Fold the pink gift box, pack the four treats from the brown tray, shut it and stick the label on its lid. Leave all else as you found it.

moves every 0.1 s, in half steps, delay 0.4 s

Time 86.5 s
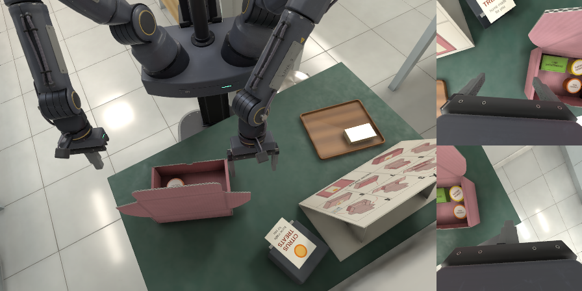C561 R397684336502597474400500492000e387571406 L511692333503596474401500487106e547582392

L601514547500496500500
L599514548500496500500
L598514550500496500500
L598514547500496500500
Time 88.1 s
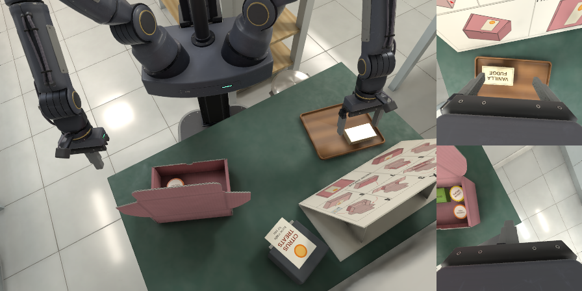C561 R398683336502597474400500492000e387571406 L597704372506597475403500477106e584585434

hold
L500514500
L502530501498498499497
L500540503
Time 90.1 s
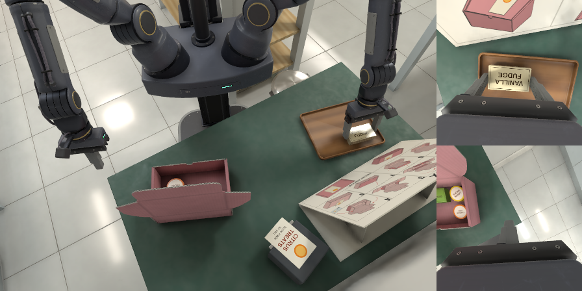C561 R398683336502597474400500492000e387571406 L601717374506597475403500476090e589593428

L497444500
L484420498
L464410487500502500500
L436434472
L411462460500504500500e464472474
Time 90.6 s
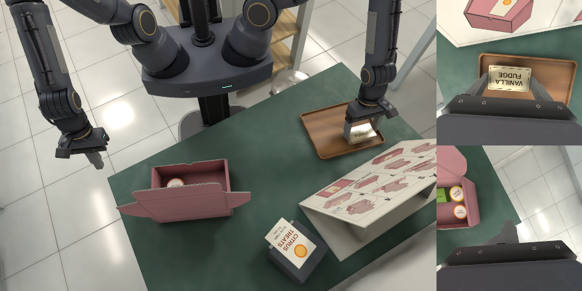C561 R398683336502597474400500492000e387571406 L601715373506597475403499476089e588591429

L399480453e470482461
L399488453500504500500e471488454
L396490453e469492449
L396490453500504500500e470496448
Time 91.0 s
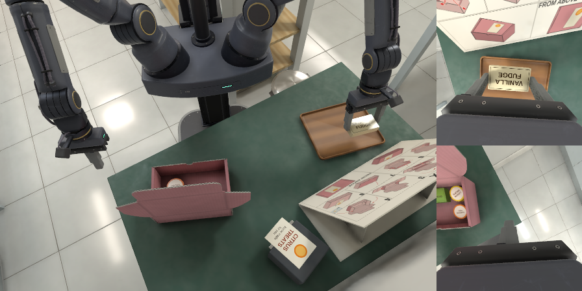C561 R398683336502597474400500492000e387571406 L593698371506597475403500476089e579581433

L398490455499504502500e470500448
L396492453499504502500e470502445
L396492453500504500500e468506444
L396490453500504500500e464508443
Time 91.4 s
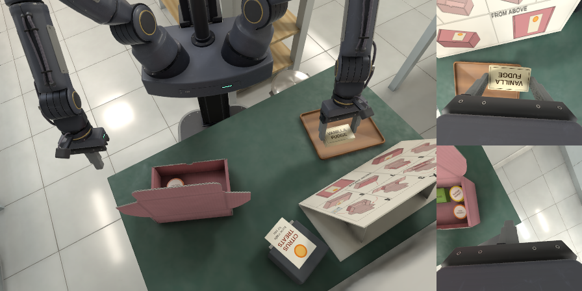C561 R398684336502597474400500492000e387571406 L571695360505597475402500479089e572578424

L398490455499504502500e462510445
L400490456e462512445
L397490456500504500500e458514444
L393490458e451516443
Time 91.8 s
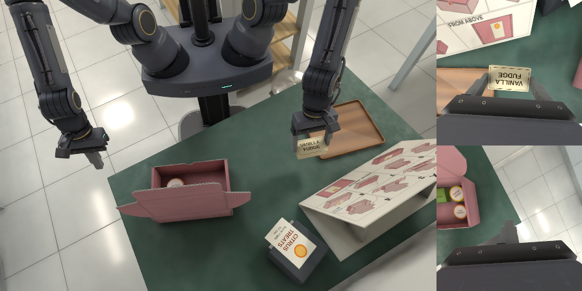C561 R398683336502597474400500492000e387571406 L549694350505597475402500482089e565578412

L392492465499504502500e447516448
L392494473499504502500e443516452
L390496481499504502500e439518454
L389496486498504499500e437518457
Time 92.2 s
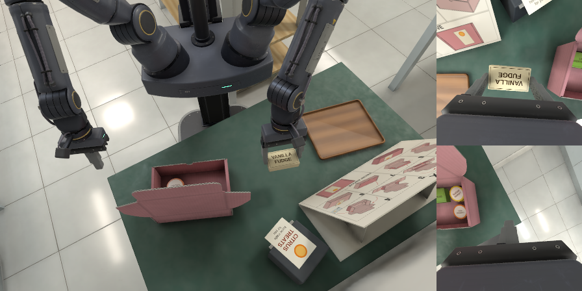C561 R397683336502597474400500492000e387571406 L527692340504597475401500485089e557580400

L387498494498504499500
L389500501499504502500
L388502503499506502500
L398508503
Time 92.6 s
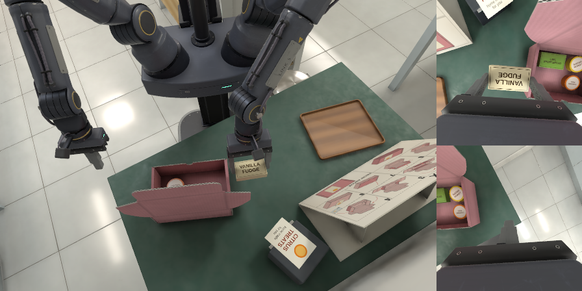C561 R397684336502597474400500492000e387571406 L503691333503597475401500487089e544583390

L433522503
L472530503
L496522502
hold
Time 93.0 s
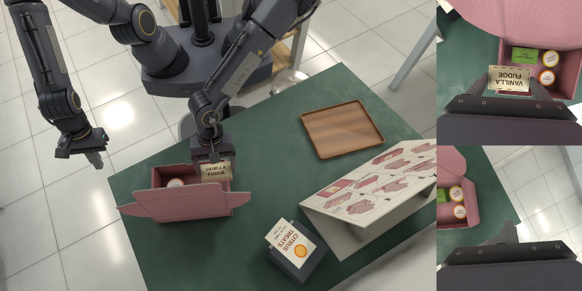C561 R397684336502597474400500492000e387571406 L479691332502597474400500491089e529587383

hold
hold
hold
hold
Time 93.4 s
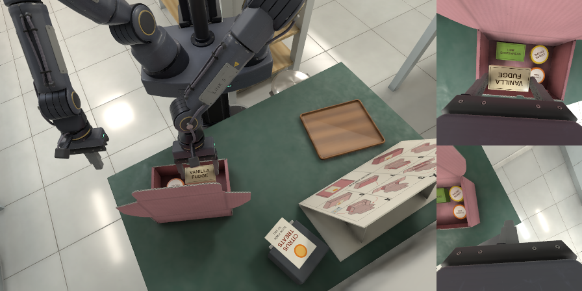C561 R397684336502597474400500492000e387571406 L469697333502597474400500491089e520591379

L504496501
hold
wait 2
L500516503
L500536503e494524482
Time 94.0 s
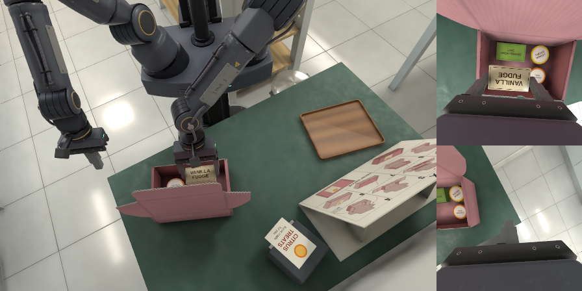C561 R397684336502597474400500492000e387571406 L470697332502596474400500491089e521591380

L502554501e489536476
L502564501e480538477
L500560503
L500548503
L502536501
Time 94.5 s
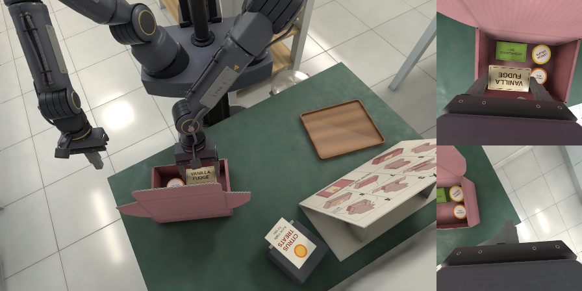C561 R397684336502597474400500492000e387571406 L470701333502596474400500491089e520593378

L503526502500500500507
L502512501
hold
hold
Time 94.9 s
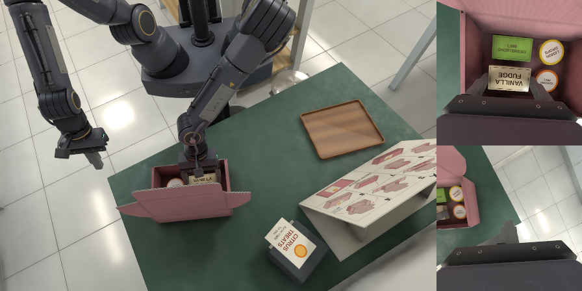C561 R397684336502597474400500492000e387571406 L470714332502596474400500491089e515601373

hold
hold
L503494502
L502474504
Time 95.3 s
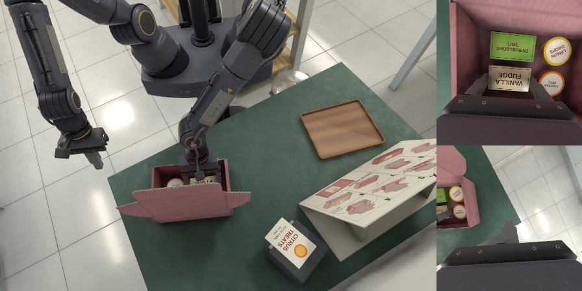C561 R397684336502597474400500492000e387571406 L470717332502597474400500491096e514602373

L502448504
L502418504
R503494502 L507400508500500500497
R512478497 L521396506503500500500
R523458490 L537402504e559458534
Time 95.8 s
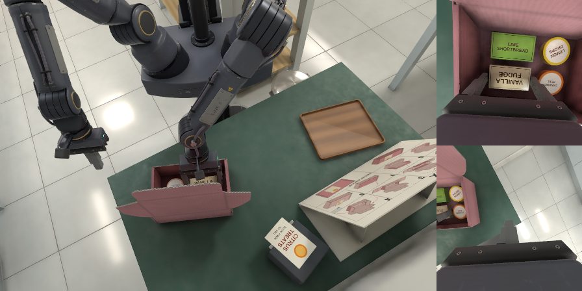C561 R397684336502597474400500492000e387571406 L470715333502597474400500491096e515601373

R536436483503500500500 L561418500504500501497
R546420478 L582432499507500501500
R550412476503500500500 L591442498507502501497
R550412476504500501500 L592446497506506502500
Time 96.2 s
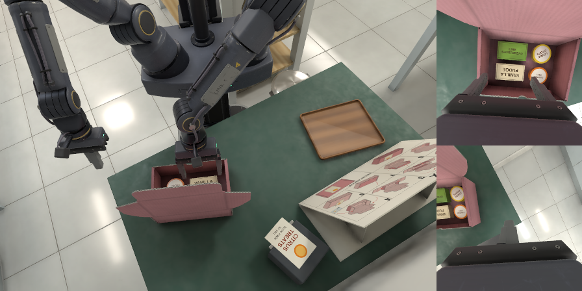C561 R399681335502597474400500492000e388570408 L472693333502597475400500491093e526587382

R553416475 L588452488501516506497
R559420470 L579456478494528511500
R567432467 L557470474486540514497
R575448463 L532484472482546516500e568520521
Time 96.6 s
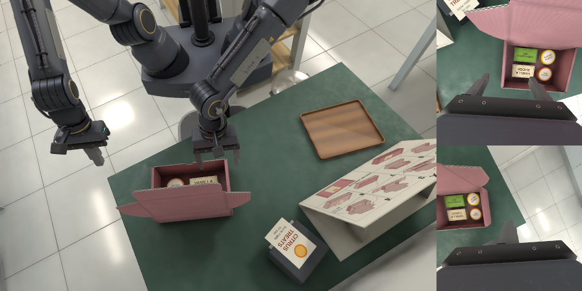C561 R407666331502597476400500492000e391568410 L487680333502598478400500492088e538582389

R584464459 L517490472480548515497e565530511
R590476457 L511492473481548518500
R592486455 L507494475481548518497
R592488455497500500500e539526434 L507496475479548517500
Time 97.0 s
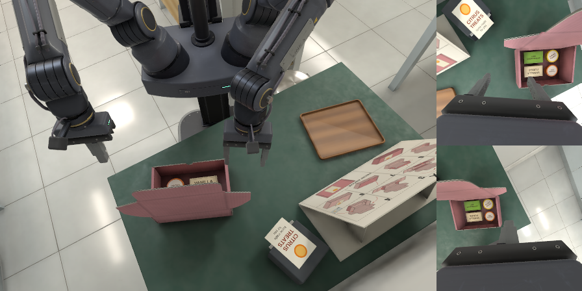C561 R419649324502597478400500492000e394567408 L503671328490596475401493512082e554581398

R590490457e544526438 L507494478479546517497
R584492459496498499500e551526446 L507492478482546516500
R562504470 L509492479482548516497
R536514483498500499500 L509494479479548517500
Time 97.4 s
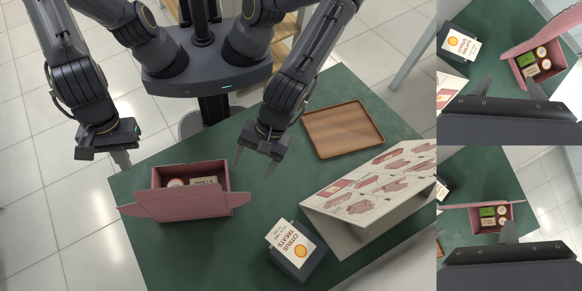C561 R441643313501598478400500492000e403572392 L506669322465589469416484551076e571592399

R515510494 L508492481479546517497
R503504500 L508492481479548517500
L509494482479548517497
L509494482481546518500
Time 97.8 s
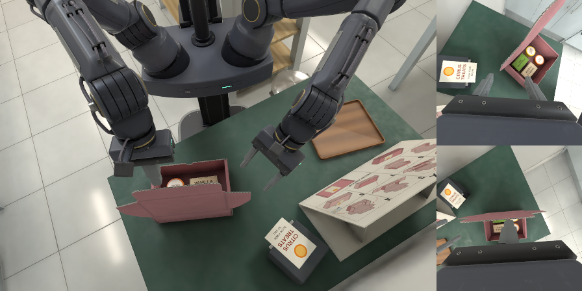C561 R456643306501597476400499491000e411576385 L508668317447580473437484576070e580604398

L508494486483538515497
L505494491487530510500
L501496496493518505497
hold
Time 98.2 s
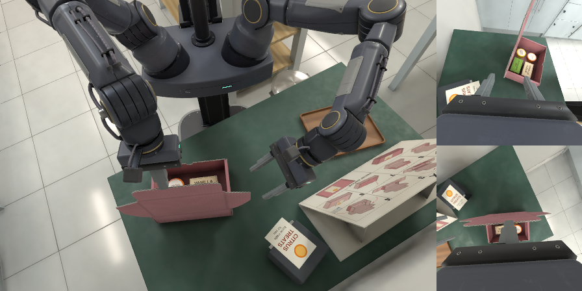C561 R458645305502597476400500492000e412577383 L510667312429569484469491595064e585622393

L498498503500500500497
hold
L499498502498498499497
hold
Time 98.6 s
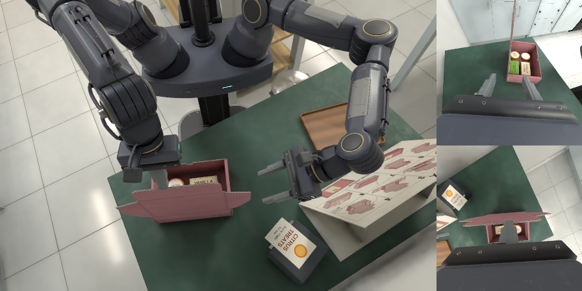C561 R458645305502597476400500492000e412577383 L512666310421561495492498600058e582631388

L499498502500500500497
hold
L499498502500500500497
hold
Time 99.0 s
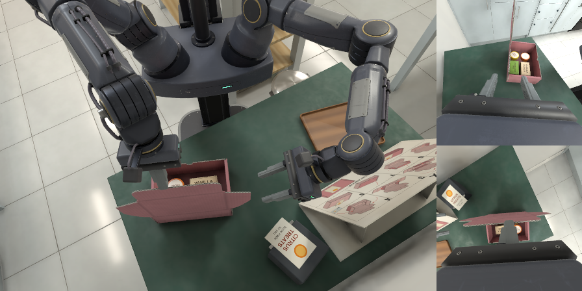C561 R458645305502597476400500492000e412577383 L512666310421561494492498600052e582631388

R499506504 L499498504500500500497
R501516506
R498516512 L499500502
R498510519
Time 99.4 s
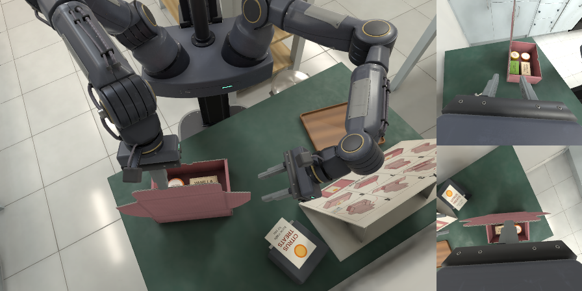C561 R458645305502597476400500492000e412577383 L512666310421561494492498600046e582631388

R496510530
R496518540500502500500
R495528545 L499498502500500500497
R494540546
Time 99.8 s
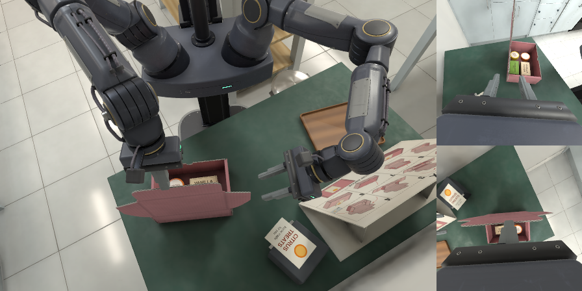C561 R458647306502597476400500492000e412577383 L512666310421561494491498600043e582631388

R495554542
R495564535
R497560526
R497554520
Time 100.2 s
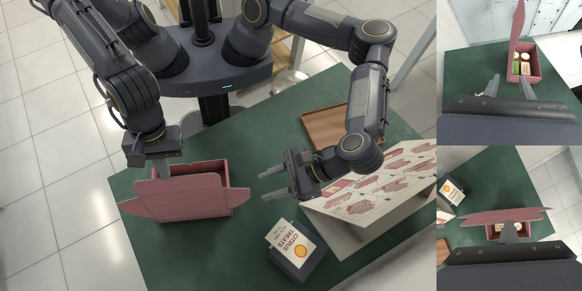C561 R457648313502597474400500492000e409573388 L512666310421561494492498600043e582631388

R498552512
R499554502
R499550492
R500542487
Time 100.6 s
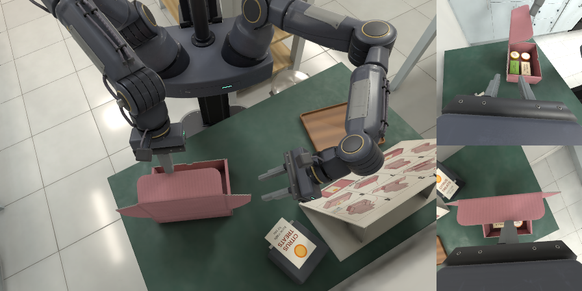C561 R457659320502597475400500493000e408572390 L512666309421561495492498600040e582631388

R496518505500498500500
R492490532500498500510
R472460539504486501500
R445442530512468502517
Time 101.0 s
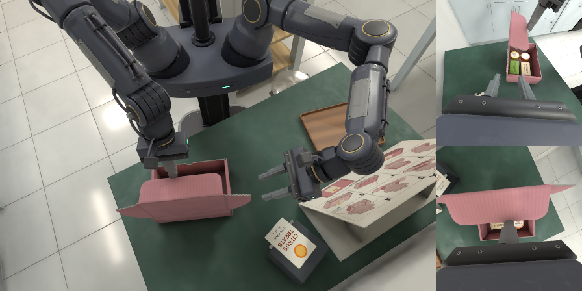C561 R457669320502597476400500492000e410575386 L512666310421561494492498600040e582631388

R427446511510456500500
R428460494502450494506
R434478483494450488500
R442490480485452483504
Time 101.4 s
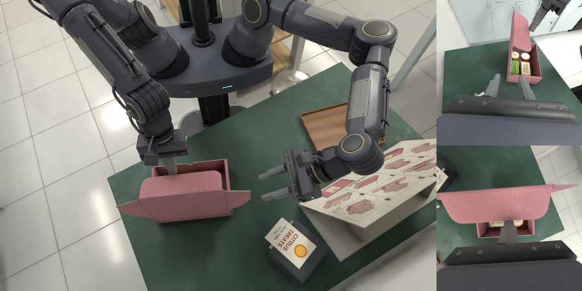C561 R454668324503597477401500488004e407573390 L512666310421561494492498600040e582631388

R448498479482454481500e441516517
R451502479481454479505
R451502479481454479500
R451502479481456479504
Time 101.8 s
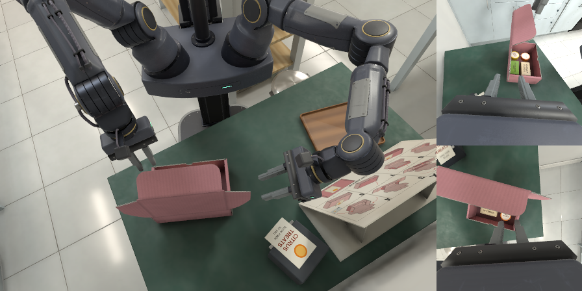C561 R438659323516597481413505451026e392572399 L512666310421561494492498600040e582631388

R452502480481456479500
R452502480481454479503
R456502478482452481500
R463504473484452482500
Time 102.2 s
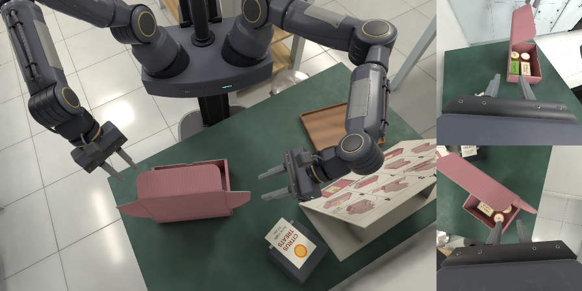C561 R429660319535591477432508427032e382576401 L512666310421561495492498600040e582631388

R475508464488448486500
R488514457493448492500
R501516457498454496500
R503512464498464499500
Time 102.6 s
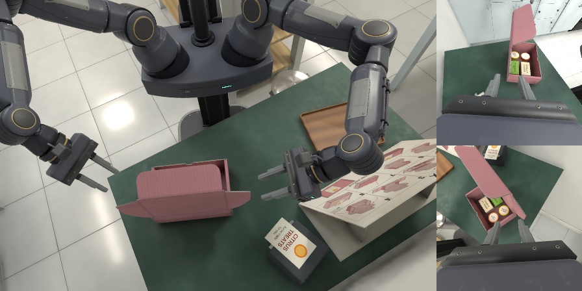C561 R419660314555581481461504408039e370587398 L512666310421561494492498600040e582631388

R503506480499478502500
R502502494
hold
R499498502500500500500
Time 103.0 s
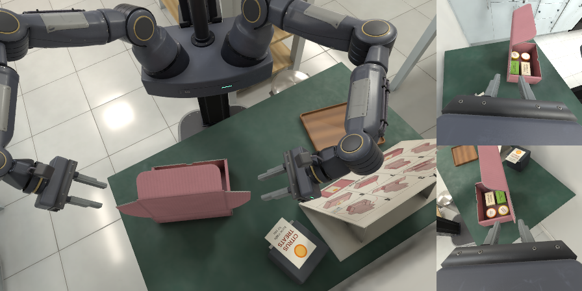C561 R415663304566575502501501400039e370608379 L512666309421561494491498600040e582631388

hold
hold
hold
hold
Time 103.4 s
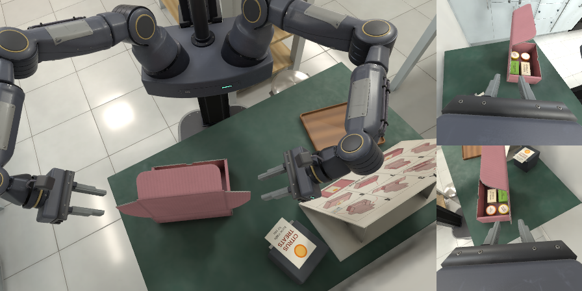C561 R415664302565576506508501400039e371610377 L512666310421561494492498600040e582631388

hold
R502498504
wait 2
R513512503 L486510502498500499500e497514495
R525526504498500499492 L470522502496500499492
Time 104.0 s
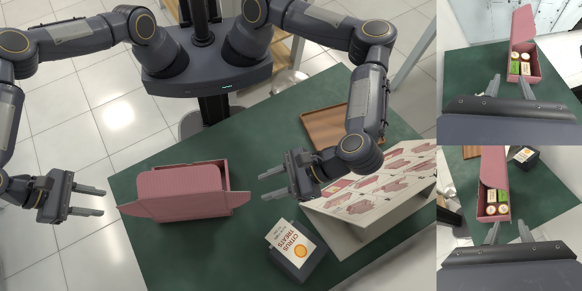C561 R415664302565576506508501400039e371610376 L512666310421561494492498600040e582631388

R533538506 L459530500
R535540505497500500485 L457532499497500500485
R532536505 L463528499500500500500
R525526504500500500476 L472522500500500500476
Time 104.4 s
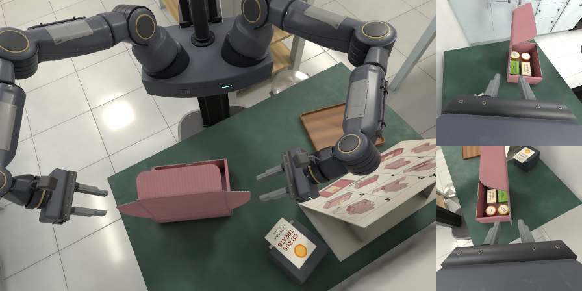C561 R417666302565576506508501400039e371610377 L510668310422562494492499600040e582632388

R513514506 L486512502
L495502503
hold
R502500504500502500500 L499500502500498500500
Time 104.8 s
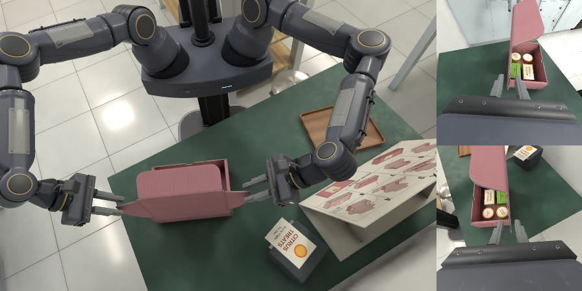C561 R425675303565575505508500400010e371612375 L501675309421562493492500600011e579636384

R501500508502516501500 L497500508500484500500
R502500514502530501500 L496500515500468500500
R504500521500544500500 L494500521500454500500
R505500522500552500500 L491500521500448500500
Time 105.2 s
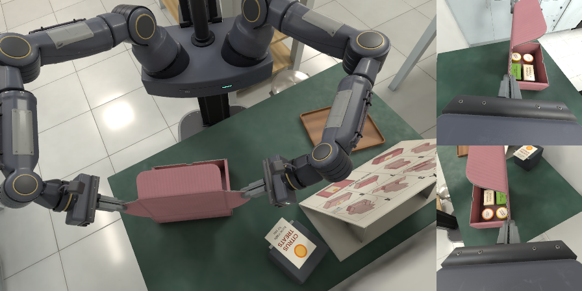C561 R425675303566575505508500400002e371612375 L500675309421561493491500600002e579636384

R508500522502556501500 L489500520501444498500
R511500522502556501500 L485500519503446500500
R511500519502548501500 L486502517501452498500
R510500516502538501500 L487502513502462497500
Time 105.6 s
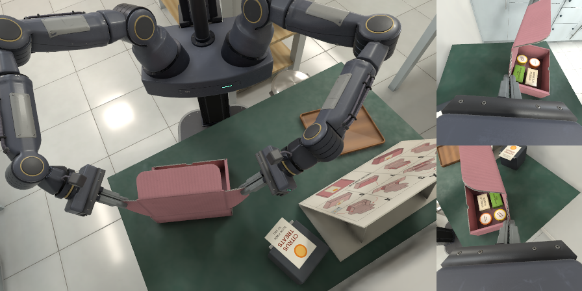C561 R425675306565575488482499402002e367606383 L500675312426561472466501594002e585630391

R508500512502534501500 L486502512504468498500
R510500513502534501500 L486502512503468500500
R511500512502532501500 L485502509503468500500
R511500512502532501500 L487502507504468498500e376434498
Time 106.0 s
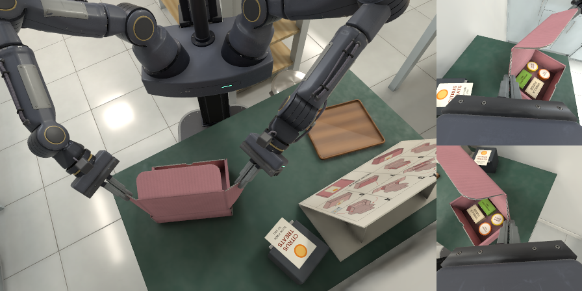C561 R427675310556575465447500415002e368594393 L498675315441560447433500574002e581606397

R513500510502534501500 L487502507502466497500e390454500
R513500510502534501500 L487502507501466498500e398468500
R514502508502534501500 L485502506503466500500
R514502508503534500500 L486502504503466500500
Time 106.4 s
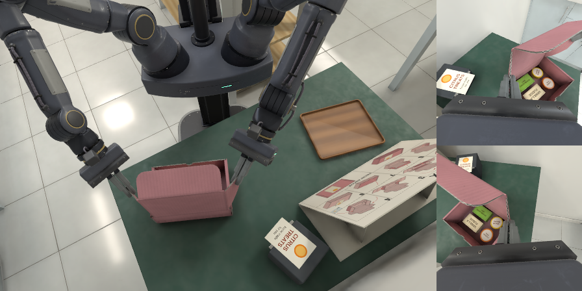C561 R428675312545575452427500432002e374585396 L495675317456561434417500555002e556582397

R514502508503534500500 L486502504503466500500
R515502507502532501500 L488502503503468500500
R515502507502532501500 L488502503502466501500
R517504508498538499500e610482500 L485504503499460502500
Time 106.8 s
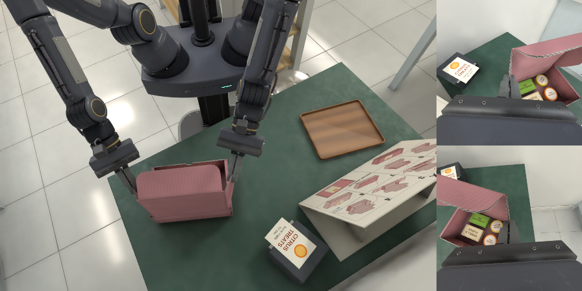C561 R431675313530575442412500453002e388576397 L493675318475561425405500531002e533574398

R520506511497544498500e623490503 L483504505494454501500
R515508517487540497500e594498498 L484508513486460502500
R509514525477528497500 L487514523474472500500
R500520528470514496500 L493518528468486498500
